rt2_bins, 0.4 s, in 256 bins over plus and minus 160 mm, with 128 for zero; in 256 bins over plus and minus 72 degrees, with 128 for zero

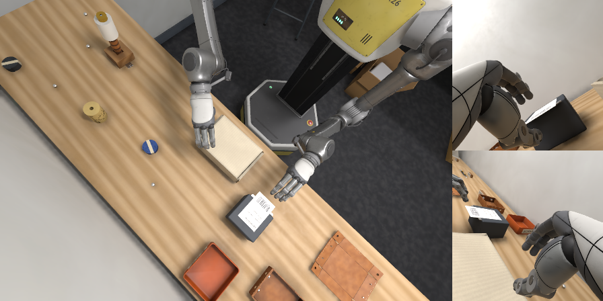R 720 -84 144, 14 38 -91, 69 62 37, 48, tips 13 19 134, 25 83 136, 6 83 135, -11 84 132. L 674 204 93, 82 0 -57, -57 0 -82, 51, tips 13 -17 134, 25 -84 135, 7 -85 135, -11 -85 131. Base. Camera 923 58 825, -29 -10 -95, -69 71 14

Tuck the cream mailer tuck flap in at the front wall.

0 107 144 126 128 128 129 138 128 128 128 128 128 128 128 128 128 128 128 128 128 128 128 128 128 128 129 128 128 128 128 128 128 128 128 128 128 128 128 128 128 128
